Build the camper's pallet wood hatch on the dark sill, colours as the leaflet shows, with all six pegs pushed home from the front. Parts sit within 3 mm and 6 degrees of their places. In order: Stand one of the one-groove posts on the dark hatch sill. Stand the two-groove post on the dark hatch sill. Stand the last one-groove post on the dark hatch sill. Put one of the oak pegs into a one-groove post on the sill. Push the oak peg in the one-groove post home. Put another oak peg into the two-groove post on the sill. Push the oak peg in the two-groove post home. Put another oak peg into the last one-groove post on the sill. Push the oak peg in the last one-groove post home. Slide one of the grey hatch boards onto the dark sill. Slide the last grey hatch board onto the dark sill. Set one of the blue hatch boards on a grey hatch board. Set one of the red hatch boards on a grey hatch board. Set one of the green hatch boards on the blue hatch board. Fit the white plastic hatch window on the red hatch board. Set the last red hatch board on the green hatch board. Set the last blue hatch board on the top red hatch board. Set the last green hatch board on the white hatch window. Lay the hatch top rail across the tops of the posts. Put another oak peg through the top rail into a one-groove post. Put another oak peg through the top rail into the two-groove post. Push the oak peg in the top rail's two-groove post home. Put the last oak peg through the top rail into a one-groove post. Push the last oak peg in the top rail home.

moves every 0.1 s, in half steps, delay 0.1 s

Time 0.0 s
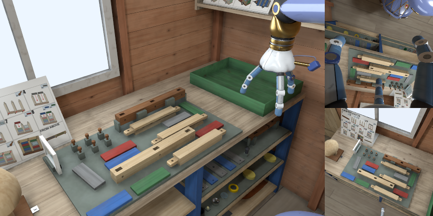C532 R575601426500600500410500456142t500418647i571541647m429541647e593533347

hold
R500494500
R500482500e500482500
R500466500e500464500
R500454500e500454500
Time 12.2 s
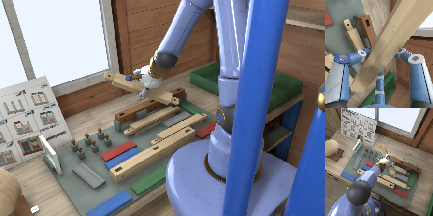C532 R472623492460569560528447580047t500471648i527520648m473520648e533515420

R464482512506512537500
R466484512506510537500e517516547
R468488512506508537500e517522556
R471492513506508537500e513528560
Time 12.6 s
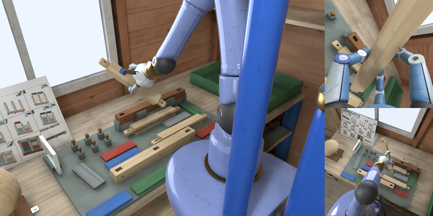C532 R464619495448552568550455574047t500471648i526520648m473520648e536519429

R473498513504506538500e510534564
R475500512504506538500
R477504513504506538500
R477506513505504540500
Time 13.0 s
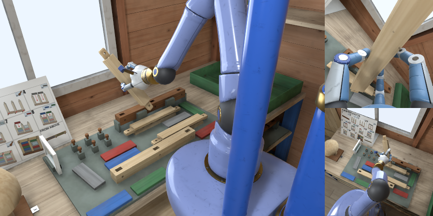C532 R458619498440535572564469570047t500471648i526520648m473520648e537526442

R477506513505504540500
R477506513504504538500
R477506513504504538500
R479506512504506538500
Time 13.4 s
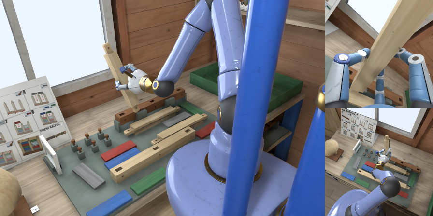C532 R453620501435515575573486567047t500471648i526520648m473520648e538540457

R481506511503506534500
R482506508502504528500
R487504506503502521500
R493502503502502514500
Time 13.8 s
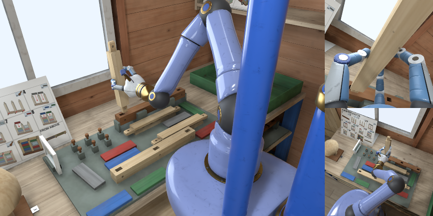C532 R450621502436503576576498564047t500471648i526520648m473520648e535552466

R496500502
hold
hold
R500506500502502499500
R497514499
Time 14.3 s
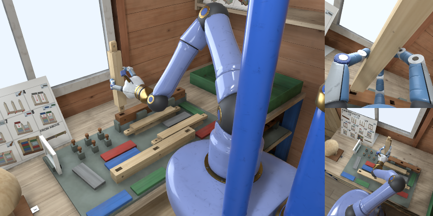C532 R449621503436501577577500564047t500471648i526520648m473520648e535554467

R497512499
hold
R502506499
R502514499
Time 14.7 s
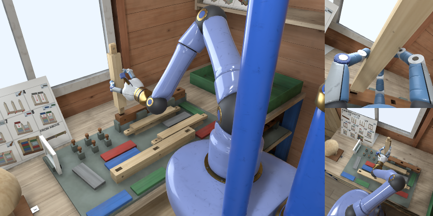C532 R449623503437500577577499563047t500471648i526520648m473520648e533557468

R500520500
R500524500
R500532500
R500538500
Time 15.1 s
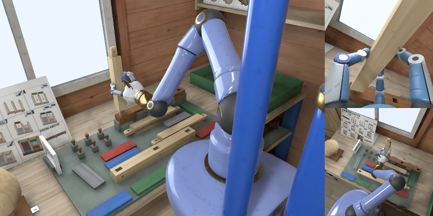C532 R449628503437500577577499563047t500471648i526520648m473520648e532561470

R500532500
R500522500
R500512500
hold
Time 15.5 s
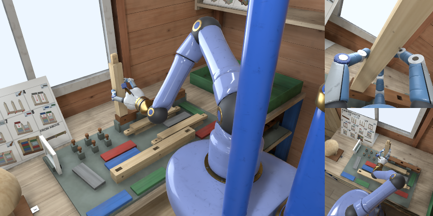C532 R449634503437500577577499563047t500471648i527520648m474520648e531566472

hold
R500502500t500512496i495493498m505493498
R502502499t500499500i499500500m500500501
Ri501500500m499500500
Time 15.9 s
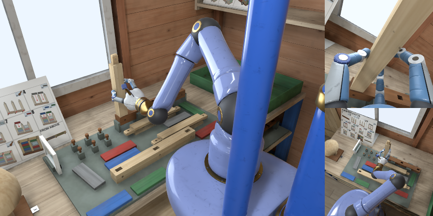C532 R449634503437500577577499563048t500471648i526520648m474520648e531566472

R501502497t500498500i502501500m498501500
R503500497t500499500i503501500m497501500
R502498495t500498500i503501500m496501500
R508498490t500491499i507502499m492502499
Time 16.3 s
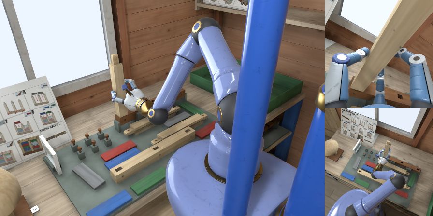C532 R450634502437501577577499563054t500468648i529522648m471522648e531566472

R518498481t500487498i511503499m488503498
R530500469501498497500t500488499i511502499m486503498
R539502464500496491500i507501499m492501499
R536508479500492480500t500498500i502499500m499499500
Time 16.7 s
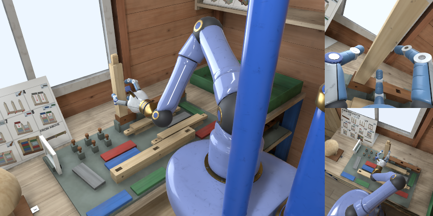C532 R456634495435504576576496565077t500455647i540524647m458524646e533564471

R531516496498488472500i499499500
R529520506496486467500
R530520508495486465500
R530518508497486464500
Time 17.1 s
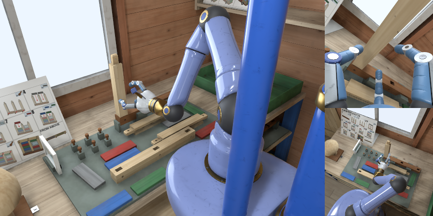C532 R462638496431519570568483572075t500455647i539523647m461523647e537554467

R529518506497484464500
R530518508495484465500
R528518507494486463500
R526518508496486462500
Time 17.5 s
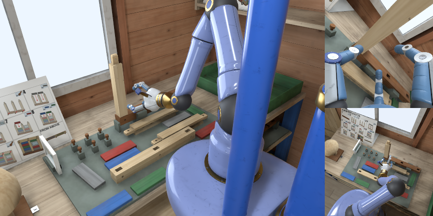C532 R468644498432541560551467580074t500455647i539523647m461523647e540543460

R525518506495484465500
R523516507495484465500
R523514507495484465500
R518512505495482465500
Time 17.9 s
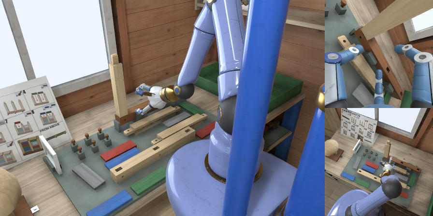C532 R473647498436557552534460585074t500455647i539523647m461523647e539536453

R518510505493482466500
R514508507494482468500
R511506506494480468500
R509506505492480468500
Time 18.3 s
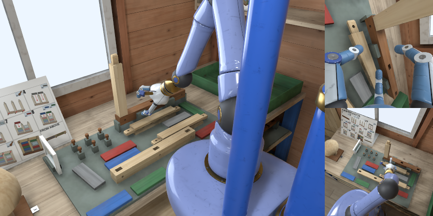C532 R477650499447575540509458590074t500455647i539523647m461523647e539532449

R506502504490480469500
R506502504491478471500
R512502503491476471500
R521506503491476471500
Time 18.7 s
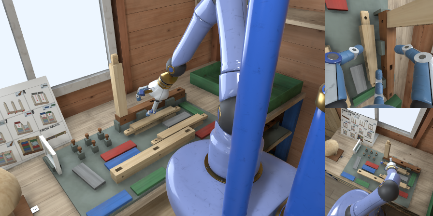C532 R479651500458587527486465593074t500455647i539523647m461523647e543532450

R530510504491476471500
R540516501489476472500
R551520501489476472500
R564526501490476474500
